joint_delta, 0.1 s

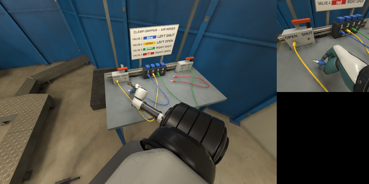R joints -8 28 99 -9 -51 102, 461 -441 49, 58 19 -79, 32 -95 0, 4, tips 15 33 124, 16 59 125, 7 45 63, -10 42 56, -22 41 51. Torso joints 438. Base. Head -48 49. Camera 42 -63 688, 44 -49 -76, -74 -67 0

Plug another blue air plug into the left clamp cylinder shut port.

R551448460401461596496t501509498i502492498m500500500r500502499l501500500 B500500500
